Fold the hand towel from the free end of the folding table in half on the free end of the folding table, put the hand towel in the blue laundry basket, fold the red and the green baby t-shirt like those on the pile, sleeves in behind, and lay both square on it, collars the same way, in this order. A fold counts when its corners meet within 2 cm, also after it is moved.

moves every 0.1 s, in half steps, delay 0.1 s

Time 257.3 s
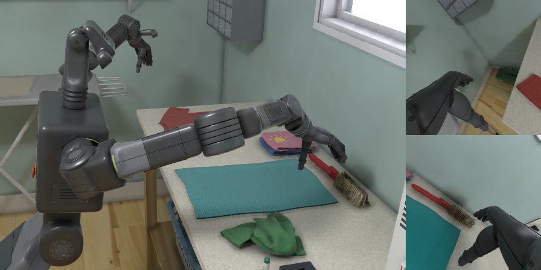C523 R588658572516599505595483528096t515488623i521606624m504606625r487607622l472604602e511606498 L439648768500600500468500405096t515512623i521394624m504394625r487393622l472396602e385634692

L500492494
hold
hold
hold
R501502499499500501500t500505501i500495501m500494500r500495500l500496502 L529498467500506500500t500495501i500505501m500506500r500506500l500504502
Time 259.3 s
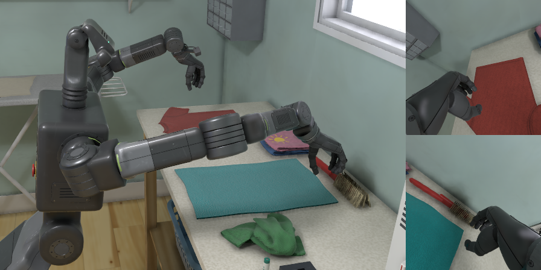C523 R593666574510599503595490528036t515521624i521572625m504572625r488573622l472575609e513612505 L498651713500600500432500427033t515477624i521430625m504428625r488427622l472425609e407630693

R506506500500500503500 L576500423500516500500m500499500e565488491
R506506500500500503500 L574500424499516499500e571490488
R504506501499500501500 L576500423499516499500e571494485
R503510500499500501500 L574502424500516500500e572492481
R506508500500500503500 L574502424501516499500e569490478
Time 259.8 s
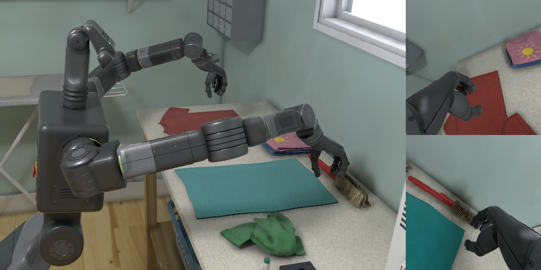C523 R595669575507600502596492528036t515522624i521572625m504572625r488573622l472575609e514615508 L518652694499600500422500437036t515479624i521428625m504428625r488427622l472425609e424627690

R507506499500500503500 L576500423501516499500
R506508500 L574500424500516500500
R503508500499500501500 L574502424500516500500
R503508500500500503500 L564514434500512500500
R501506499500500503500 L555524444500510497500
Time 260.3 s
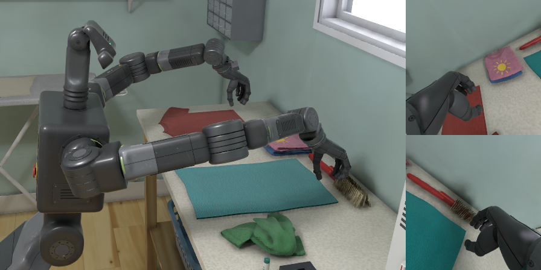C523 R596671575505600502596495528036t515522624i521572625m504572625r488573622l472575609e514618511 L538654675499600500414499448036t515479624i521428625m504428625r488427622l472425609e443625682

R500506500 L550528451500510497500
R500508500499500501500 L550528451500510500500
R500510500 L550528451500508500500e549504464
R501510499 L550530451501508499500
R501506499501500501500 L550528451501508499500
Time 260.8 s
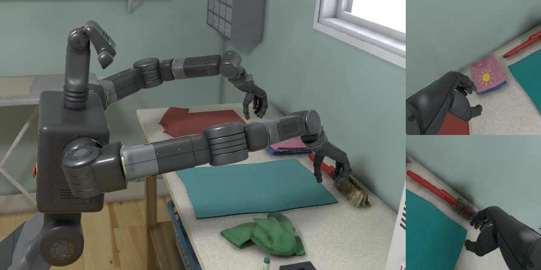C523 R597674576503600501596497528036t515522624i521572625m504572625r488573622l472575609e515619513 L551661665499600500411500455036t515479624i521428625m504428625r488427622l472425609e453627676

R500506497500500503500 L552528450500510500500
R499508499 L552528453499510499500
R500510500 L550530451500510497500
R500508500499500501500 L550528451501508499500
R500506500 L550528451500508500500
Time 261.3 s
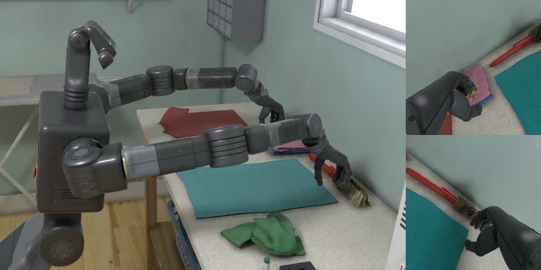C523 R598677576501600501596498528036t515522624i521572625m504572625r488573622l472575609e515622515 L566670651500600500407500463036t515479624i521428625m504428625r488427622l472425609e467631663

R500506500 L550528451500508500500
R500508500500500503500 L550528451501510499500
R499508499 L550528451501510499500
R500508497 L546526456500508497500
R499504499 L528516471
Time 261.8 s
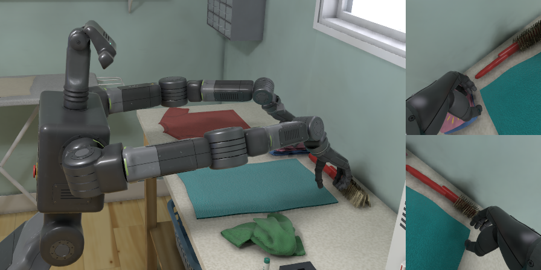C523 R598679576500600500596500528036t515522624i521572625m504572625r488573622l472575609e515624517 L580678639500600500404500471036t515479624i521428625m504428625r488427622l472425609e478635644

L508506489
L497498500500500500500
hold
hold
hold
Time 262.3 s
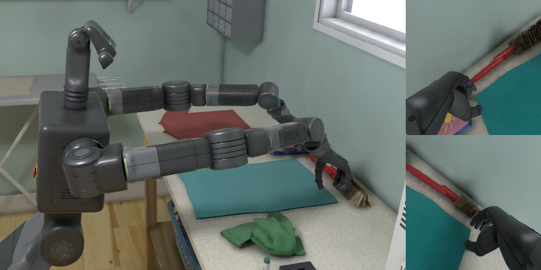C523 R599679576500600500596500528036t515522624i521572625m504572625r488573622l472575609e515624517 L582679638500600500404500472036t515479624i521428625m504428625r488427622l472425609e479636641

hold
hold
R496496499 L493496501
R494496500 L492496503
hold
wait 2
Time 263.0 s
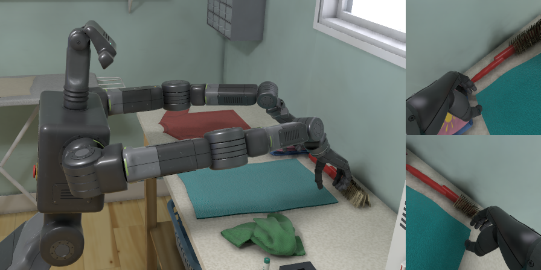C523 R598679576500600500596500528036t515522624i521572625m504572625r488573622l472575609e515624517 L581679638500600500404500472036t515479624i521428625m504428625r488427622l472425609e479636642

R497512497 L497514497
R496528499 L499528499
R497538500 L500538500
R497536500 L499534501
R497528500 L497528500e501510493
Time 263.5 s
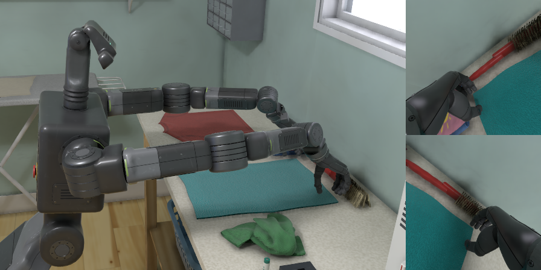C523 R598684576500600500596500528036t515522624i521572625m504572625r488573622l472575609e515626517 L581684638500600500404500472036t515479624i521428625m504428625r488427622l472425609e479638642

R496516499 L497516500
R496506499 L496506499
R496502499
hold
hold
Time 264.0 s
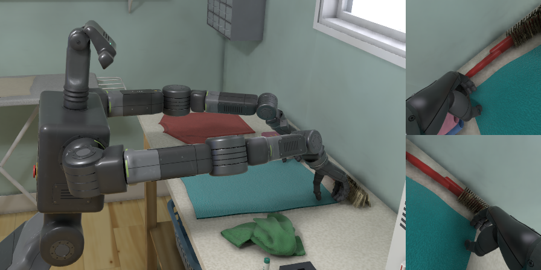C523 R598689576500600500596500528036t515522624i521572625m504572625r488573622l472575609e516629517 L582689638500600500404500472036t515479624i521428625m504428625r488427622l473425609e479640642

hold
R497500500 L497502500
R497504500 L497504500
L496504501
hold
Li500499500
hold
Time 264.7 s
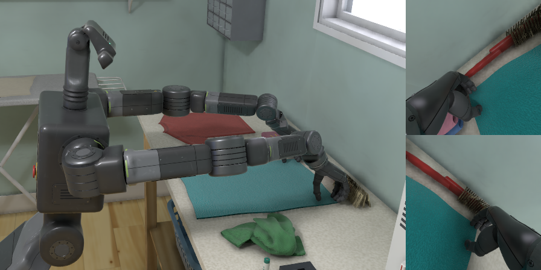C523 R598689576500600501596500528036t515521624i521572625m504572625r488573622l472575609e516629517 L582689638500600500404500472036t515479624i521428625m504428625r488427622l473425609e479640641

hold
Rt500504500i500495500m500495500r500495500l500496500 Lt500496500i500505500m500505500r500505500l500504500
hold
Rt500504500i500495500m500495500r500495500l500495500 Lt500496500i500505500m500505500r500505500l500505500
Rt500504500i500495500m500495500r500495500l500495500 Lt500496500i500505500m500505500r500505500l499505500
Rt500504500i500495500m500495500r500495500l500495500 Lt500496500i500505500m500505500r500505500l499505500
Rt500505500i500494500m500495500r500495500l500494500 Lt500495500i500506500m500505500r500505500l500505500
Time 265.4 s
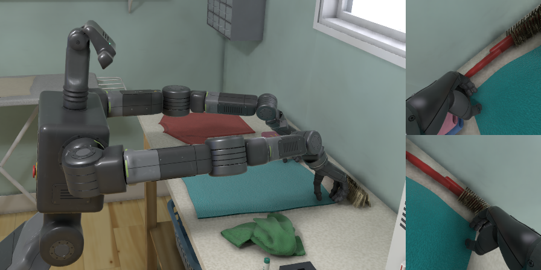C523 R598689576500600501596500528027t515524624i521566626m504566626r488565622l472568609e516629517 L582689638500600500404500472027t515476624i521434626m504434625r488435622l473432609e479640641

Rt500505500i500494500m500494500r500495500l500494500 Lt500495500i500507500m500505500r500505500l500506500
Rt500506500i500493500m500494500r500495500l500494500 L496502499t500494500i500507500m500505500r500505500l500506500
Rt500507499i500493499m500494499r500494500l500494500 Lt500493500i500509499m500505500r500505500l500506500
Rt500508499i500492499m500493499r500494500l501494500 Lt500492500i500504499m500505500r500505500l500506500
Rt500504499i500493499m500494499r500494500l501494500 Lt500496499m500505500r500505500l500506500
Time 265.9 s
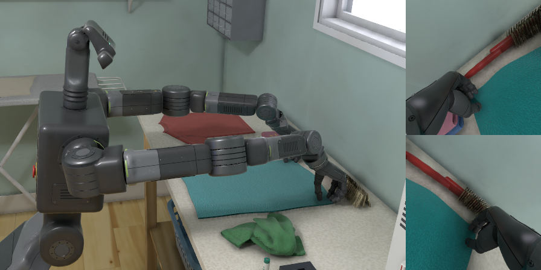C523 R598689576500600501596500528017t515526625i521558626m504558625r488557622l472558610e516629517 L582689638500600500404500471018t515473626i521438627m504442626r488443622l473441609e479640641

Ri500494500m500495500r500494500l500494500 Lm500506500r500505500l500506500
Ri500494499m500495500r500494500l500494500 Lm500506500r500506500l500506500
Ri500493498m500495500r500495500 Lm500506500r500506500l500505500
Rm500495500 Lt500494499i500505499m500501500r500502500l500501500
Rt501510498i499496499m500499499 Lt501483496i499512497m500502499r500501500
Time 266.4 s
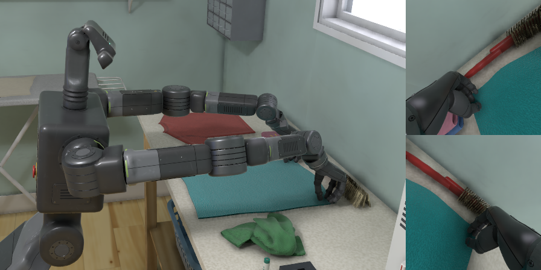C523 R598689576500600501596500528008t515527625i521550625m504550626r487548622l472550610e516629517 L582689638500600500404500471014t515473625i521437627m504451625r487451622l472450610e479640641

Rt502522494i499491497m500496498 Lt502471491i499518494m500504497
Rt503532488i498486494m501493496 Lt503467486i499521492m500507496r500501500l500501500
Rt503530487i498486493m501491495 Lt502478489m501506497r500502500l500502500
Ri497485493m501493497 Lm501506497
Rt504523490 Lt502483491
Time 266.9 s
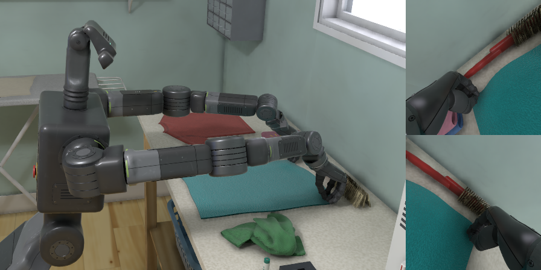C523 R598690576500600500596500528000t514542621i522547624m504546623r488547622l472549610e516629517 L582690639500600500404500471000t516453620i523447624m505455623r487453622l472450610e479640642

Ri497484492 Lt502482491
Rt504523489m500493496 Li496514494m500505497
Rt504524489
Li498515494m501506498
Lt503482491i500517493
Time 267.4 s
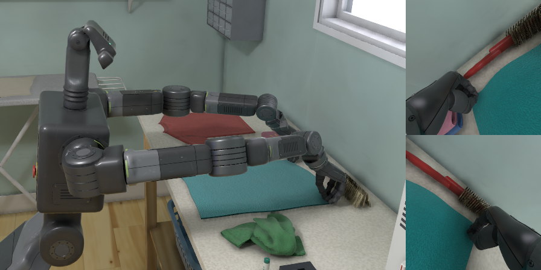C523 R598690576500600501596500528000t514542622i521547625m505546624r488547622l472549610e516629517 L581690638500600500404500472000t516453620i520446625m505455623r487453622l473451610e479640642

R497498500 L497498500m500506497
hold
Lt503480490
Lt504480490
hold
R496492499 L494492500i503518493
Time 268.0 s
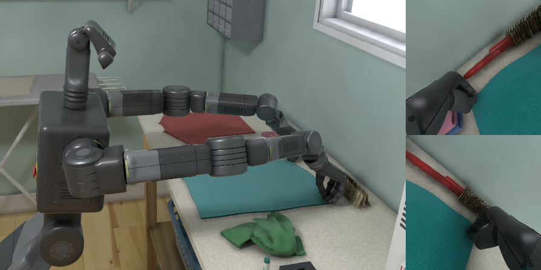C523 R598690576500600500596500528000t514542622i521548625m505546624r488547622l472549610e516629517 L582690638500600500404500472000t515453621i517446625m503457623r487453622l473451610e479640641

R493478499500500497500m500492496 L490478499500500497500
R493472499500500494500 L490472499501500496500
R494478500
L494492497
Rm501493496
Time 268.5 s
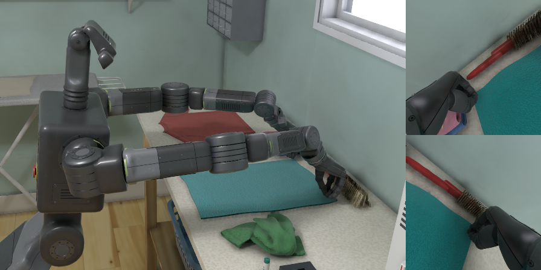C523 R598686576502600500596498528000t514543622i521548625m504545624r488547622l472549610e516626515 L580686638502600501404502471000t515453621i517446626m503457623r487453622l473451610e478639645

Rt504521491i498487494m501498497r500504500l500503500 Lt503483491i503517493m501500498r500496500l500496500
Rt503512494i499493496m500500498 Lt502491496i503512496m501498500
R496498499t501504498i500497499m500502500 Lt501500499i502507498m501496501
Rt501499499i500500499m499504501r500503500l499504500 L494496500t500504500i501503499m500495502r500496500l499497500
R493496499t500485503i500514503m499515503r499512501l497514503 L490496499t499518503i501487502m499486503r499485502l497487503
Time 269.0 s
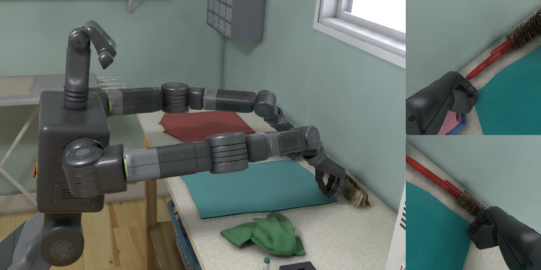C523 R598686576502600500596498528000t514542622i522550626m504549625r488552622l472553610e516626515 L580686638501600501404502472000t516455621i521446626m504454623r487449622l473447610e478639645

R490496499t499467503i502532503m498533503r499530501l498527502 L487496496t499534503i501472502m499469503r499468501l497473502
R490496499t500464501i500536501m500532500r500531500l500529499 L487496496t499538502i500465500m500461501r500467499l500473500
R491496497i499527499r501521499l503522497 L487496496i499477498m500472499r501479498l502478497
R490496499t500489499i498514497m501512498r501511499l501513497 L487496496t500512500r501490498l502487497
R490496499t500497500i499507498r500506499l502506498 L487496496t500503500l502493498
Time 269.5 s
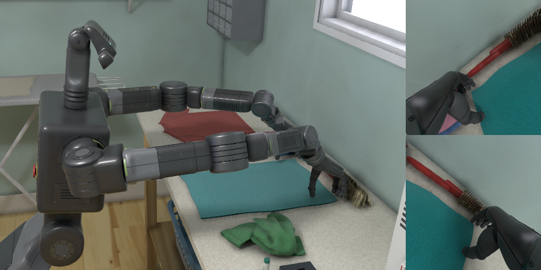C523 R596686576502600500596498528068t514504624i522587627m503586626r487586622l471589609e516625513 L578686637502600501404502472070t515496624i521410626m504411625r487412622l472412610e476639649

R490496499 L486496497
R490496499t501501501i500500499m501501500 L484496496
R491494497t501501500l500501500 L486496494t500499500i500501499
R490496499 L487496496
R490496499 L487496496500500497500
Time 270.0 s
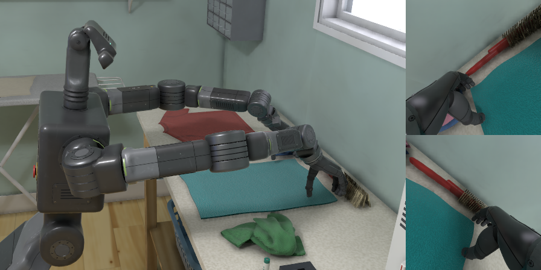C523 R594685576502600501596498528070t515504624i521589626m504590625r487590622l473592608e516623511 L575685636502600501404502472070t515496624i521411625m503411625r488410621l473410609e474639652

R491496497 L487496496
R491496497 L487498496500500500500
R491496497 L487498496
R490496499 L487496496
L489496497
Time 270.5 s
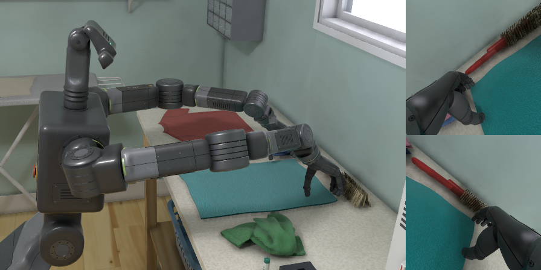C523 R593685575502600500596498528070t515504624i521589626m504590625r487590622l472592608e515622510 L572685635502600501404502472070t515496624i521411625m503411625r488410621l473410609e473639655

hold
R496498499
hold
hold
hold
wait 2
